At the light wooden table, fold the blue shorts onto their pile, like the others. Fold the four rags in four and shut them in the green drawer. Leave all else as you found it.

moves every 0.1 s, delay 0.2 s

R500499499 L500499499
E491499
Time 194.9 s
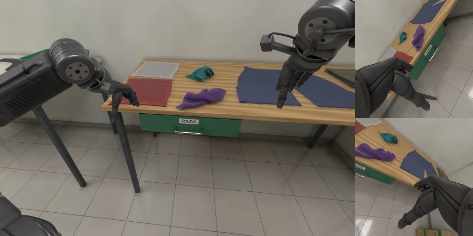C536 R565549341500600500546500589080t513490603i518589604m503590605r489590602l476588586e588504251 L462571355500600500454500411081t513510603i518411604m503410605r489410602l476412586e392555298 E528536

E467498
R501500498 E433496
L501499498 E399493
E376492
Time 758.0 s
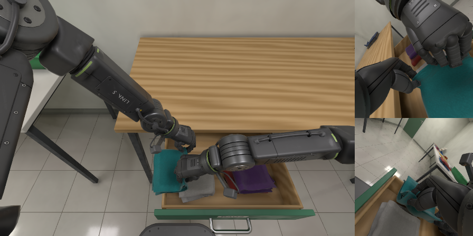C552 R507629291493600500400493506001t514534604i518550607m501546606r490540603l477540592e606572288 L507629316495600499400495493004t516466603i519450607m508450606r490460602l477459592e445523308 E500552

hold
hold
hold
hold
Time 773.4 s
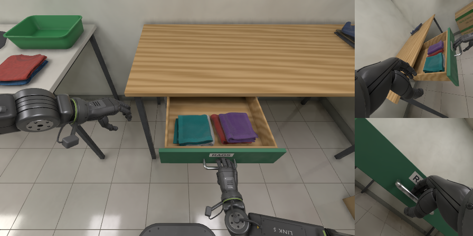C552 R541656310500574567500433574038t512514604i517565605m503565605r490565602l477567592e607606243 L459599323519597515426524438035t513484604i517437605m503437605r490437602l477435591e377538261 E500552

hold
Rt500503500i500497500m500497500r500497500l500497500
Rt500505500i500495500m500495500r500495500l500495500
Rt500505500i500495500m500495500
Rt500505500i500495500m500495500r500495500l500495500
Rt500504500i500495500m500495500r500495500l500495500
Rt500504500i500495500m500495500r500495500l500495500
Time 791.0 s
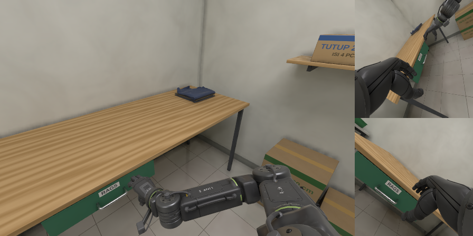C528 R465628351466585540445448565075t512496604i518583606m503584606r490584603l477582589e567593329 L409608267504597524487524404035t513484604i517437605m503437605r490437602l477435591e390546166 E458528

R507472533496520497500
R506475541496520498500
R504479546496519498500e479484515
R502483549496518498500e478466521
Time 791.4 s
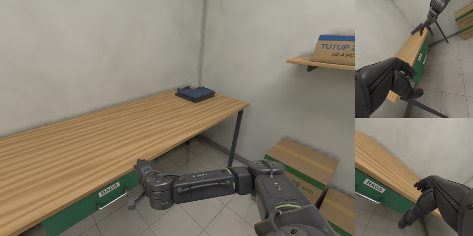C528 R468618362479589542461453580080t512489603i518589604m503590606r489590603l477588586e562591332 L409608267504597524487524404035t513484604i517437605m503437605r490437602l477435591e390546166 E458528

R502485550497517498500e477459522
R502488547498515498500e480471515
R502491540498512499500e482487508
R501494525499508500500e488495504
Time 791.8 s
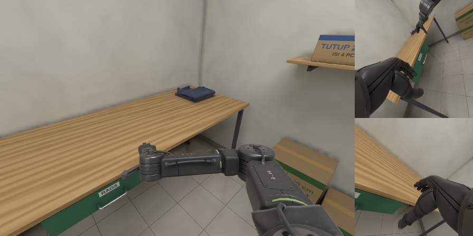C528 R468613379490591541478458588080t512489603i518589604m503590606r489590603l476588586e555580339 L409608267503597524487524404035t513484604i517437605m503437605r490437602l477435591e390546166 E458528

R500497512
R501499503500501500500
hold
hold
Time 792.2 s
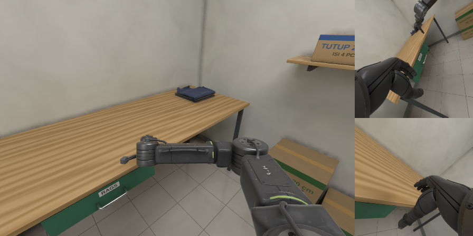C528 R469612386493591540484459590080t512490603i518589604m503590606r489590603l476588586e552578340 L409608267504597524487524404035t513484604i517437605m503437605r490437602l477435591e390546165 E458528

Rt501500500
Rt515509502i500506498m500503499r500501499
Rt539531498i501513494m500511497r499507497l499502499
Rt550556484i503525484m501523493r498517492l496505497
Rt534573467i504525481m501529487r497521489l493510492
Rt500570462i503516487m501523486r497522485l492511490
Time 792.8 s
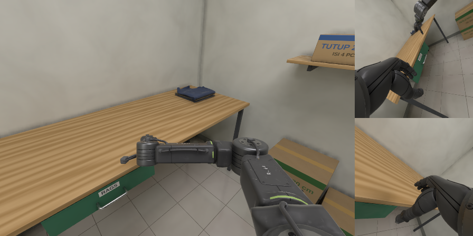C528 R469612386493591540484459590078t539506605i519597601m503597604r489594601l476589585e552578340 L409608267504597524487524404035t513484604i517437605m503437605r490437602l477435591e390546166 E458528

Ri502507493m500514490r498512491l493512487
Rm500509492r499508493l496507492
Rt489507497i500500499r499505495
Rt494503499l499502497
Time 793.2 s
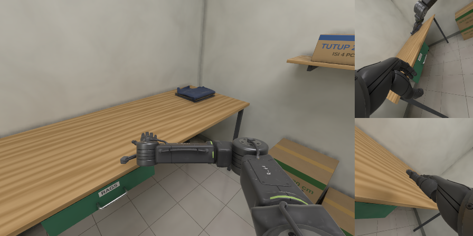C528 R469612386493591540484459590026t555582565i522617586m504625589r486617587l468600576e552578340 L409608267504597524487524404035t513484604i517437605m503437605r490437602l477435591e390546166 E458528

Ri500503496 B502498500
B506495499
B510491499
Rt500501499 B514487498
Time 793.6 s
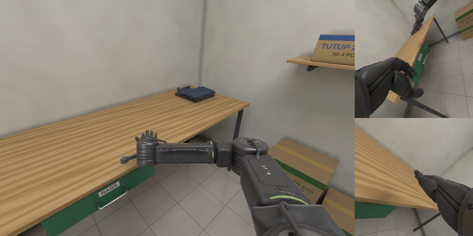C528 R469611386493591540484459590023t547586564i522616587m504629586r485621582l467601575e552579341 L409608267504597524487524404035t513484604i517437605m503437605r490437602l477435591e390546167 E458528

Ri500503496 B518482498
B522479497
B526475497
R501500500 B530472497
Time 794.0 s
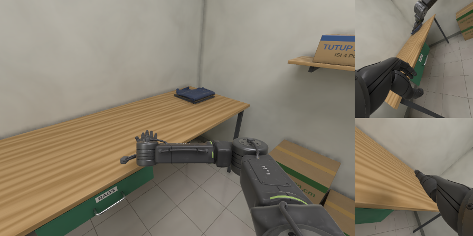C528 R469611386493591540483459590023t547587563i522618585m504629586r485621582l467601574e552579342 L409608268504597524487524404035t513484604i517437605m503437605r490437602l477435591e390546168 E458528

B533469497
B537466496
B540462495
B543459495
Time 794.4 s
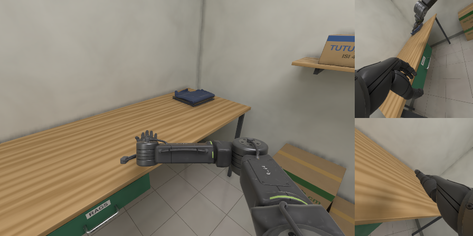C528 R468612386493591540484459590023t547587563i522618585m504629586r485621582l467601574e552579343 L409608267504597524487524404035t513484604i517437605m503437605r490437602l477435591e390546169 E458528

B545457495
B547455495
B549453494
B551451494
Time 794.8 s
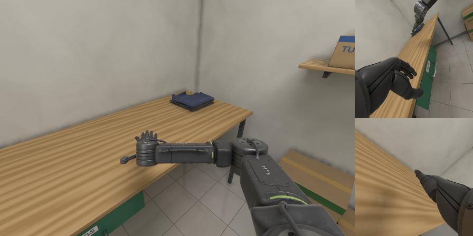C528 R468612386493591540484459590023t547587563i522618585m504629586r485621582l467601574e552579343 L409608267504597524487524404035t513484604i517437605m503437605r490437602l477435591e390546170 E458528

B553450494
B555449494
B556448493
B556447493
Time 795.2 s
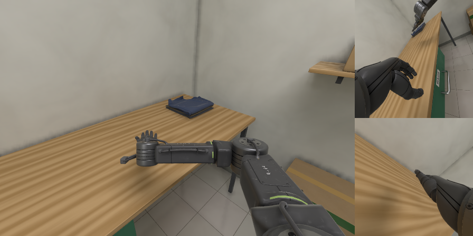C528 R468612386493591540484459590023t547587563i522618585m504629586r485621582l467601574e552579344 L409608267504597524487524404035t513484604i517437605m503437605r490437602l477435591e390546170 E458528

B556446494
B556446494
B556447494
B555448493
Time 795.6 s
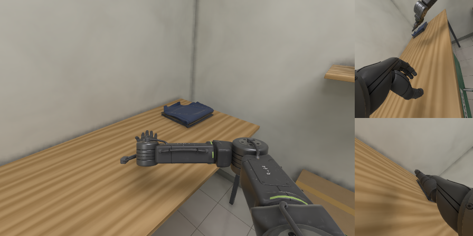C528 R469612386493591540484459590023t547587563i522618585m504629586r485621582l467601574e552578344 L409608267504597524487524404035t513484604i517437605m503437605r490437602l477435591e390546170 E458528

B554449494
B553450494
B551451494
B549453494
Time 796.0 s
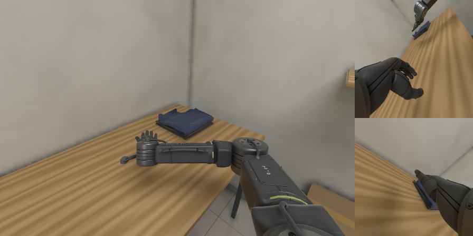C528 R469612386493591540484460590023t547587563i522618585m504629586r485621582l467601574e552578343 L409608267504597524487524404035t513484604i517437605m503437605r490437602l477435591e390546169 E458528

B547455495
B546457495
B543459495
B540462495
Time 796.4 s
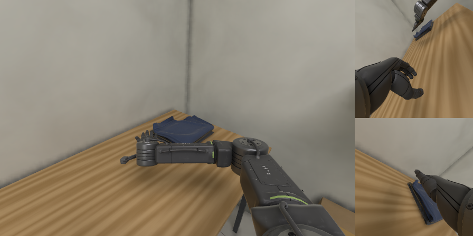C528 R469612386493591540484459590023t547587563i522618585m504629586r485621582l467601574e552578342 L409608267503597524487524404035t513484604i517437605m503437605r490437602l477435591e390546169 E458528

B536466496
B533469496
B529472497
B526475497
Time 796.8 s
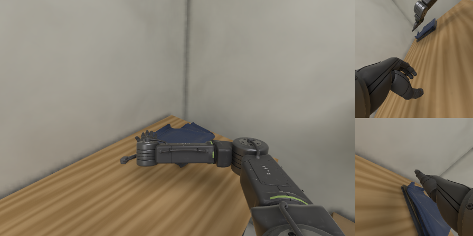C528 R469612386493591540484460590023t547587563i522618585m504629586r485621582l467601574e552578341 L409608267503597524487524404035t513484604i517437605m503437605r490437602l477435591e390546167 E458528

B522479498
B518483498
B514487498
B510491498
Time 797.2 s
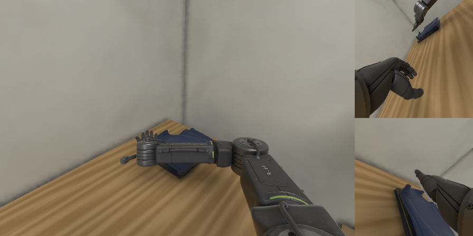C528 R469612386493591540484460590023t547587563i522618585m504629586r485621582l467601574e552578340 L409608267503597524487524404035t513484604i517437605m503437605r490437602l477435591e390546166 E458528

B506495499
hold
hold
hold
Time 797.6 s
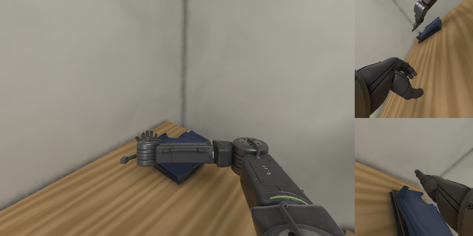C528 R469612386493591540484460590023t547587563i522618585m504629586r485621582l467601574e552578339 L409608267503597524487524404035t513484604i517437605m503437605r490437602l477435591e390546165 E458528

hold
hold
R503503499
R505506498
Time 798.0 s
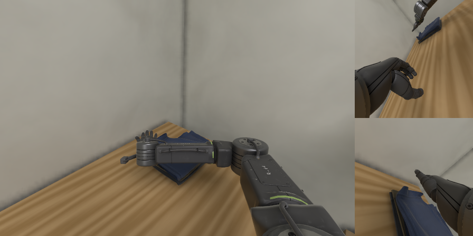C528 R469612386493591540484459590023t547587563i522618585m504629586r485621582l467601574e552578340 L409608267504597524487524404035t513484604i517437605m503437605r490437602l477435591e390546166 E458528

R507510497
R507512497
R507515498
R507517499
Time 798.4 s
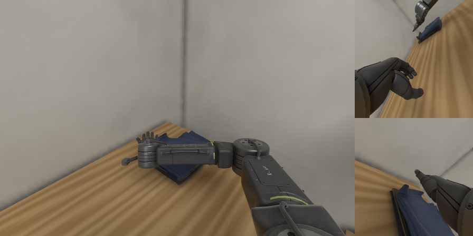C528 R470614385493591540484459590023t547587563i522618585m504629586r485621582l467601574e553579339 L409608267504597524487524404035t513484604i517437605m503437605r490437602l477435591e390546166 E458528

R507518499
R506519499
R505520500500501500500
R504521501
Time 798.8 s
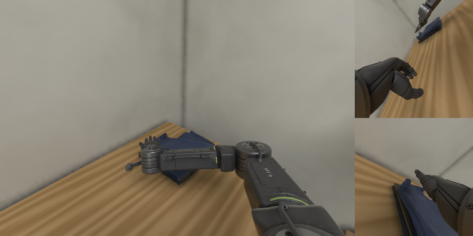C528 R472620385493591540484459590023t547587563i522618585m504629586r485621582l467601574e555581338 L409608267504597524487524404035t513484604i517437605m503437605r490437602l477435591e390546166 E458528

R502521503
R499521504
R494518506
R490514509
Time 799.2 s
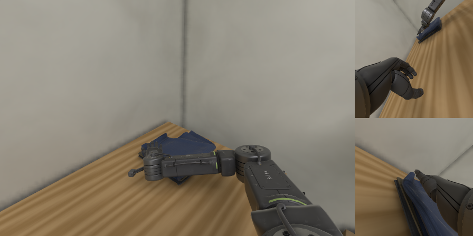C528 R473628386493591540484460590023t547587563i522618585m504629586r485621582l467601574e554584337 L409608267504597524487524404035t513484604i517437605m503437605r490437602l477435591e390546166 E458528

R487511511e482504502
R486510512
R486509511
R487508511
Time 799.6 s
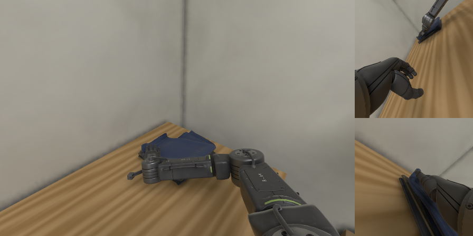C528 R469633389494592540484460590023t547587563i522618585m504629586r485621582l467601574e549587338 L409608267503597524487524404035t513484604i517437605m503437605r490437602l477435591e390546166 E458528

R489507509
R490506508
R492506507
R493505506
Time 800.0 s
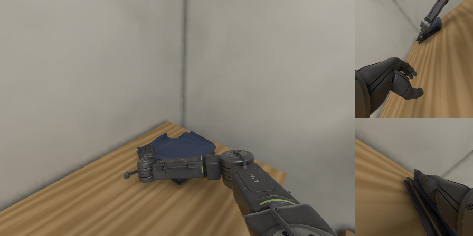C528 R465636393494592540484460590023t547587563i522618584m504629586r485621582l467601574e544588338 L409608267504597524487524404035t513484604i517437605m503437605r490437602l477435591e390546166 E458528

R496503503i500499500
R498501501i501502497
hold
hold
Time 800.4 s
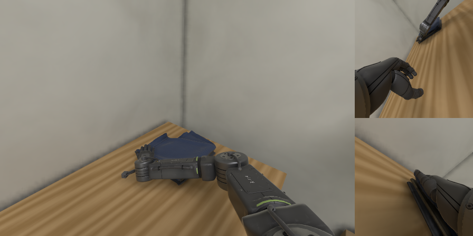C528 R462638395493591540484460590023t547587563i522617586m504629586r485622582l467601574e541589337 L409608267504597524487524404035t513484604i517437605m503437605r490437602l477435591e390546165 E458528

hold
R501501499
R501502500
R501502500
hold
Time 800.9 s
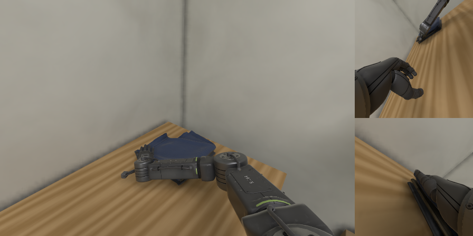C528 R462639395493591540484459590023t547587563i522618585m504629586r485622582l467601574e541590337 L409608267504597524487524404035t513484604i517437605m503437605r490437602l477435591e390546166 E458528

Ri500503496
hold
Ri500500498
Ri500501498
R500501499i500501497
R500502499i501505492
Ri501505491
